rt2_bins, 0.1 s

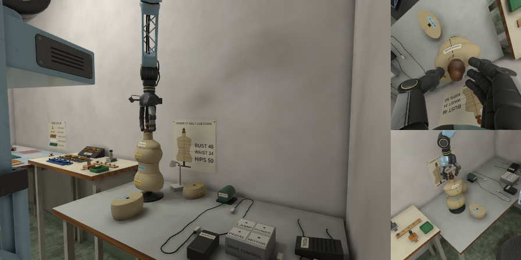R 705 -8 365, -1 0 -100, 80 60 -1, 52, tips 0 -39 176, 30 36 178, 0 37 178, -30 36 178. Camera -273 -475 415, 97 23 -6, 23 -97 0

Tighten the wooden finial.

0 129 129 128 127 126 165 168 128 128 128 128 128 128 128 128 128 128 128 128
